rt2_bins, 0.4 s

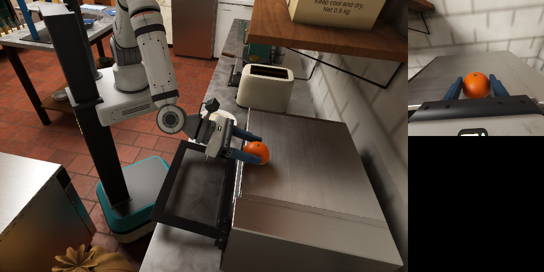R 141 -693 1116, 69 -69 -23, -71 -71 0, 62. Camera -214 -952 1525, 44 60 -67, 83 -55 5

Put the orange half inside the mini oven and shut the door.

0 102 180 112 128 128 128 123
